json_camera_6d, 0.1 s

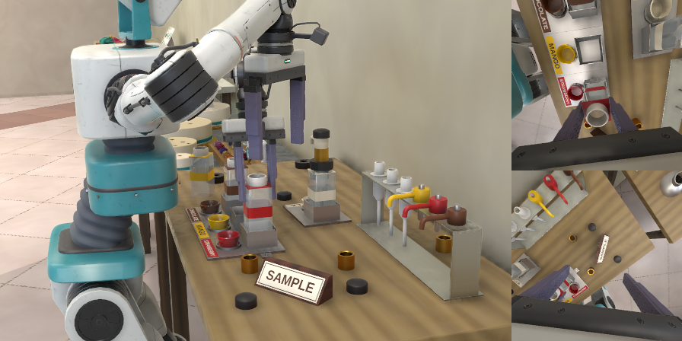R 39 -47 1250, 3 97 26, -56 23 -79, 128. L 4 52 1489, 6 99 9, 97 -8 22, 55. Base. Camera 1364, -3 -97 -25
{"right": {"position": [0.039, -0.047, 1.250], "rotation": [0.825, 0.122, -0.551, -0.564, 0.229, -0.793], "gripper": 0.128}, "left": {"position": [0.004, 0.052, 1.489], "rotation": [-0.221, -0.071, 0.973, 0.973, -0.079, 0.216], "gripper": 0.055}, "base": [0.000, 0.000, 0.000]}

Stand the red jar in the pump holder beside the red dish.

{"right": {"position": [0.039, -0.047, 1.250], "rotation": [0.825, 0.122, -0.551, -0.564, 0.229, -0.793], "gripper": 0.128}, "left": {"position": [0.004, 0.066, 1.493], "rotation": [-0.221, -0.070, 0.973, 0.973, -0.081, 0.215], "gripper": 0.047}, "base": [0.000, 0.000, 0.000]}
